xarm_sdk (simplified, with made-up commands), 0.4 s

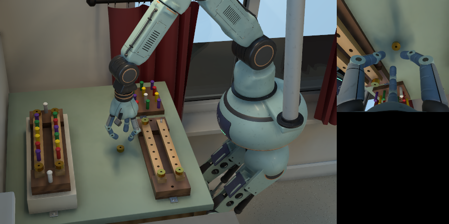R 441 125 65, -1 0 -100, 63 -78 0, 39, tips 0 -27 146, 24 14 146, -24 14 146. Base. Camera 659 1476 1155, -21 -78 -59, -97 22 5
arm.set_servo_cartesian([441.2, 125.4, 64.5, -179.8, 0.4, 38.8])
arm.set_gripper_position(236)
arm.move_thumb(0.0, -27.5, 146.2)
arm.move_index(23.7, 14.2, 146.3)
arm.move_middle(-24.1, 14.5, 146.2)
base.move(0.0, 0.0, 0.0)

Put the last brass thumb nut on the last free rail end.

arm.set_servo_cartesian([456.2, 136.2, 48.0, -179.8, 0.0, 43.6])
arm.set_gripper_position(239)
arm.move_thumb(0.0, -27.6, 145.9)
arm.move_index(23.2, 14.5, 146.0)
arm.move_middle(-24.1, 14.3, 146.3)
base.move(-0.2, 0.0, 0.0)
